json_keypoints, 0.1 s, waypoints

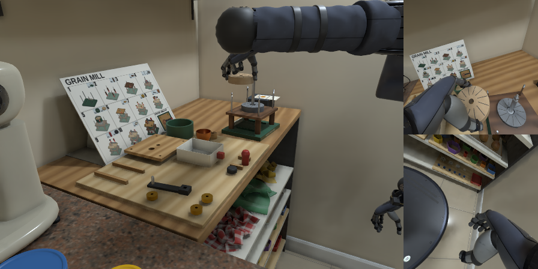R 96 -290 488, -37 0 -93, 93 0 -37, 60, tips 15 9 125, 21 84 126, 4 85 125, -12 85 122, -28 87 109. L 533 178 1141, 19 -32 -93, -87 -49 0, 82, tips 13 -1 125, 24 -98 126, 6 -98 126, -10 -43 56, -22 -42 51. Camera -155 956 1308, 71 -61 -35, -65 -76 -1
{"right": {"points": [140.5, -290.3, 599.1, 58.5, -290.0, 502.7, 133.1, -290.1, 472.8], "thumb": [15.0, 9.2, 124.5], "index": [21.0, 84.4, 125.7], "middle": [4.1, 84.7, 125.4], "ring": [-12.4, 84.9, 121.7], "little": [-27.5, 86.7, 109.4]}, "left": {"points": [511.1, 216.5, 1252.2, 488.9, 153.0, 1140.5, 577.9, 203.6, 1140.9], "thumb": [12.5, -0.6, 124.8], "index": [23.7, -97.7, 126.4], "middle": [6.4, -98.4, 125.6], "ring": [-10.2, -43.1, 56.1], "little": [-21.8, -41.5, 50.8]}}

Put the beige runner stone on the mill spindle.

{"right": {"points": [140.5, -290.5, 598.5, 58.7, -290.7, 502.0, 133.1, -290.3, 472.2], "thumb": [15.2, 9.0, 124.5], "index": [21.0, 83.7, 125.6], "middle": [4.0, 84.2, 125.4], "ring": [-12.5, 85.4, 121.7], "little": [-27.5, 86.5, 109.4]}, "left": {"points": [535.1, 136.1, 1292.1, 519.3, 75.9, 1180.5, 595.7, 118.8, 1181.0], "thumb": [16.6, -41.7, 120.8], "index": [22.8, -78.4, 128.3], "middle": [6.0, -77.9, 124.4], "ring": [-9.7, -41.9, 56.2], "little": [-21.4, -41.5, 50.8]}}
